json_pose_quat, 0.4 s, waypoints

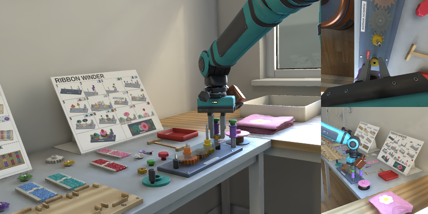R 571 -294 61, 0 0 -100, 90 44 0, 22. Camera -60 538 311, 72 -68 -15, -69 -72 -6
{"arm": {"position": [0.571, -0.294, 0.061], "rotation": [0.001, -0.531, -0.848, 0.001], "gripper": 0.022}}

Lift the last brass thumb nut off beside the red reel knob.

{"arm": {"position": [0.572, -0.295, 0.061], "rotation": [0.001, -0.067, -0.998, 0.001], "gripper": 0.000}}
